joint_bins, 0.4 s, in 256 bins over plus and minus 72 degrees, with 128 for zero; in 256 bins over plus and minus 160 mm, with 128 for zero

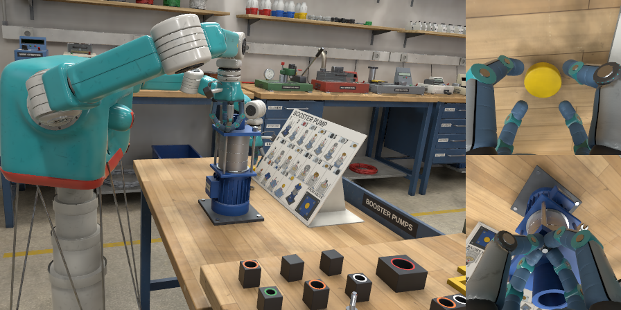R joints 112 48 -81 100 113 -84 -23, 433 -86 266, 3 6 -100, -15 99 5, 7, tips 0 -8 121, 10 0 120, 0 13 121, -10 0 120. L joints 77 60 -83 75 -86 73 -1, 550 359 32, 0 0 -100, 86 -52 0, 57, tips 0 35 123, 35 0 123, 0 -35 123, -35 0 123. Torso joints 350. Base. Camera 387 -1174 498, 6 96 -27, 100 -4 7

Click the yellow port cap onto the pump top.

127 135 129 136 126 137 139 0 128 112 138 149 128 143 128 153 147 105 128 145 127 127 128 127 127 127 128 45 128 120 126 119 128 126 128 137 126 136 128 126 128 128 128 128
